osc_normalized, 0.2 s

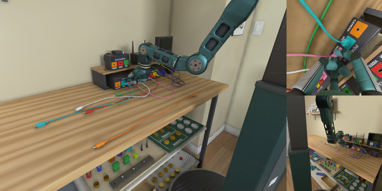R 533 262 37, 70 18 -69, 67 16 72, 20, tips 0 29 105, 10 6 150, -12 7 152. Base. Camera -311 623 370, 81 -41 -42, -45 -89 1

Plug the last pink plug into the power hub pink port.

[0.000, 0.000, 0.000, 0.000, 0.000, 0.000, 0.93, 0.000, 0.000, -0.007, 0.103, 0.057, 0.055, -0.119, 0.069, 0.062, 0.000, 0.000, 0.000]
